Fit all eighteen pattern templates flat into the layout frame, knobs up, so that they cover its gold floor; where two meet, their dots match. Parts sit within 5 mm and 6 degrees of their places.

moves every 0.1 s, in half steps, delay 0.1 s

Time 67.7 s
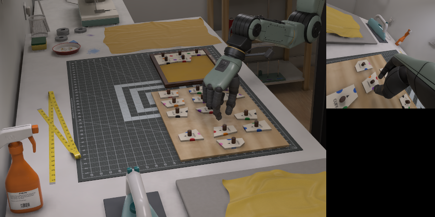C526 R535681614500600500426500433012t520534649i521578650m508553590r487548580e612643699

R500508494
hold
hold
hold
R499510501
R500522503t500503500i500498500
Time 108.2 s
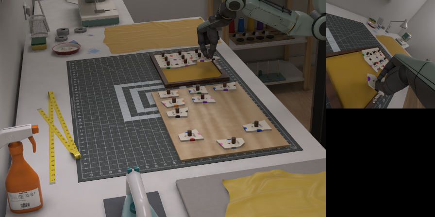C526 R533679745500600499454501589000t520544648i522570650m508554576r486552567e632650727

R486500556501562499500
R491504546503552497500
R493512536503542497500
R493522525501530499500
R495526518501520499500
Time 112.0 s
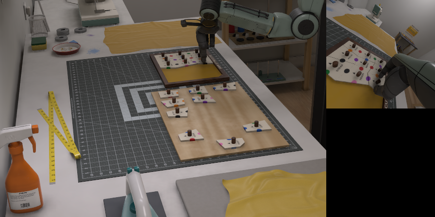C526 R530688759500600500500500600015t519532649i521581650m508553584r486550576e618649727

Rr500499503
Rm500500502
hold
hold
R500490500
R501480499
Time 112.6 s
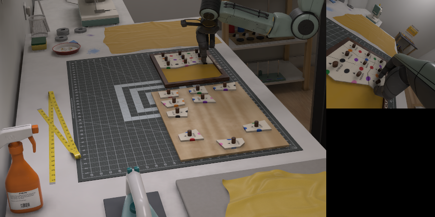C526 R530688759500600500500500600015t519532649i521580650m508552590r487548580e618649727

R499472496500496500500
R499472493500490500500
R498472486500480500500
R497474476500472500500t500502500i500497500
R496480466500460500500i500497499
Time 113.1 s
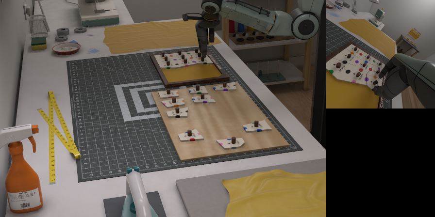C526 R529680757500600500489500599015t519532649i521580650m508552590r487548580e620649727

R495490456500446500500t501506499i501493498m500500498r500500498
R494496449500438500500t500499500i500499500m499500500r500500501
R493498444500432500500t500503500i500497500m500500499r500500499
R493500442497428500500t500505499i500495499m500500497r500500497
R493502442497428500500t500500501i500501500m500500501r500500501
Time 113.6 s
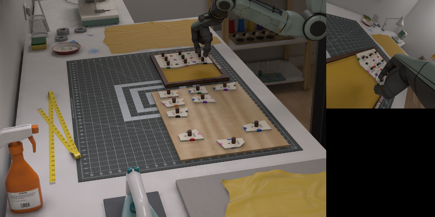C526 R528678742501600501432500573008t520536648i521574649m508552588r487548578e631650727

R491502443499430501500r500500501
R491500443499430501500i499505501
R490500441499430501500t500499500
R491500443497428500500
R491500443497428500500
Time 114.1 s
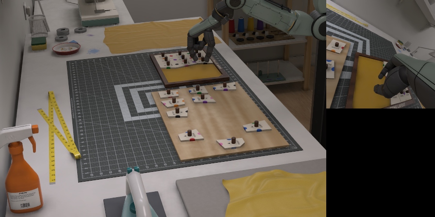C526 R525678727501600502402500521011t520535649i521577650m508552590r487548579e636651727

R491500443496430501500
R493502442497430500500
R491500443497428500500
R490500441497428500500
R490500441497430500500
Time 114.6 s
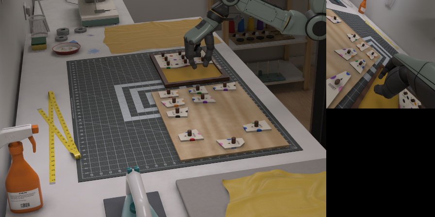C526 R523678710500600501414500449011t520535649i521577650m508552590r487548579e627650727

R491500443499430499500
R491500443497430497500
R491500446497434497500
R492500453499442499500
R495502462497452500500
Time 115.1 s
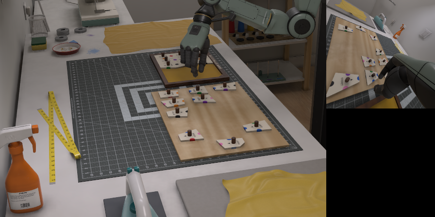C526 R520678695499600501461501408011t520535649i521577650m508552590r487548579e610647726

R496506469497462500500
R497510479499472499500
R498514486499480499500
R499514490499488499500
R500510494500494500500
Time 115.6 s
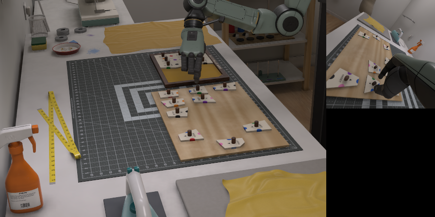C526 R520681689500600500485500401011t520535649i521577650m508552590r487548579e602644725

R500504497500498500500
R500502500
hold
hold
R499510501
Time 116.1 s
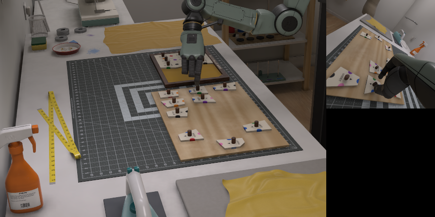C526 R520682689500600500487500401011t520535649i521577650m508552590r487548579e602644725

R500520503t500502500i500499500
R501522501t500503499
R500520500t501507498i501495499m500500497r500500498
R500514500t500503500i500498500m501500500r500500501
R501508499t500499500i500501500m500500501r500500501
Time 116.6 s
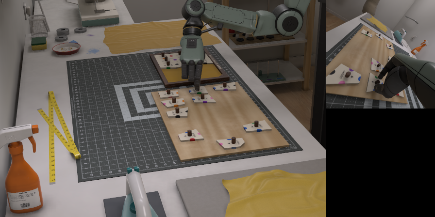C526 R519687689500600500486500401004t520540648i521574650m508552589r487548579e603644725

R501504499t500501500i500498500m500501500r500501500
Rt499500500i500499500m499500500r500500501
Rt500501500i500499500r500500499
Rt500504499i500496499m500499498r500500498
Rt500501501i500499501m500500501r500499500
Rt500502501i500498501r500500501
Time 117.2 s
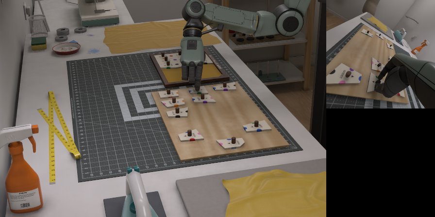C526 R520688689500600500486500401002t520541648i521572649m508552588r487549578e603644725

Rt499502501i500498501
Rt500505500i501495500
Rt500506500i501494500
Rt501504499i501496499m500500499
Rt501507497i501492497m500500497r500500497
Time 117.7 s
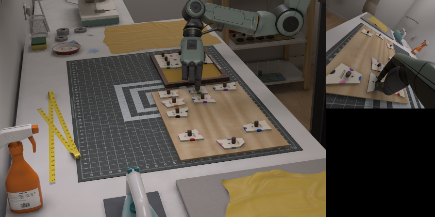C526 R520688689500600500486500401000t519543650i522570651m508552590r487549580e603644725

Rt501510496i501489496m500499496r500500496
Rm500500496
Rt501511497m500500496r500500497
Rm500500496r500500497
Ri502489496m500500496r500500497
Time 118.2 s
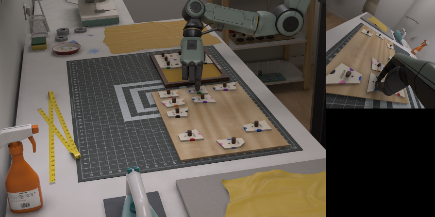C526 R520688689500600500486500401000t520543649i521569651m508553584r487549575e603644725

Rm500500496r500500497
Rm500500496r500501497
R500494500
R500484500m500500497r500501497
R499474501500504500500
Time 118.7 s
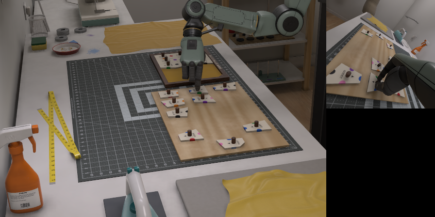C526 R520687689500600500486500401000t520543649i522569650m508553579r487550571e603644725

R497468506500510500500m500501497r500501497
R495470513500520500500
R492474518500530500500
R489482524500542500500
R487488531500554500500
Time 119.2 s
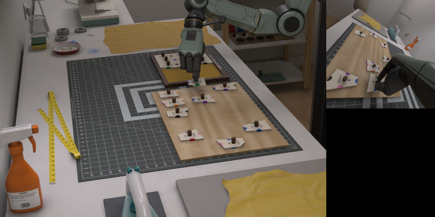C526 R518679692500600500468500405000t520543649i522569650m508554576r487551567e607646726

R484494536500564500500
R483498540500570500500
R482500543501574501500
R481502542501574501500
R483502540501574501500
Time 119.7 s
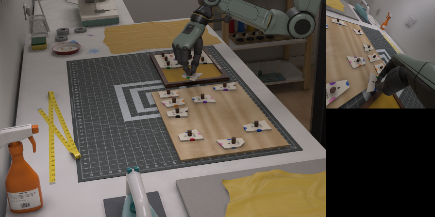C526 R513678704501600499413500450000t520543649i522569650m508554576r487551567e618649726

R483500540503574500500
R481500542503572500500
R481500542501572501500
R481500542501574501500
R481500539503574500500
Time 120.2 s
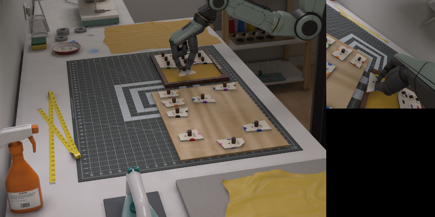C526 R508678714500600499401500511000t520543649i522569650m508554576r487551567e619649725

R481500539503574500500
R480500540503574500500
R481500542503574500500
R481500542501574499500
R481500542503574497500
